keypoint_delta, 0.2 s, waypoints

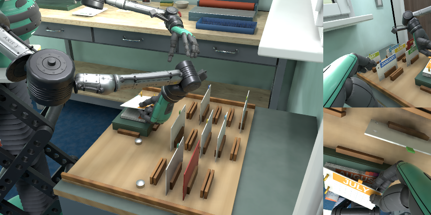R -58 495 820, -75 27 60, 12 95 -27, 1, tips 15 39 125, 23 55 125, 6 54 126, -10 43 56, -22 41 51. L 64 443 1108, -11 78 -62, -59 45 67, 96, tips 15 12 123, 21 -106 124, 4 -106 125, -13 -107 122, -28 -104 102. Base. Camera 580, 0 52 86, 100 0 0

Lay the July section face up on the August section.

R500500500500496501501504499t500498500i500503500m500503500r500500500l500500500 L500500500
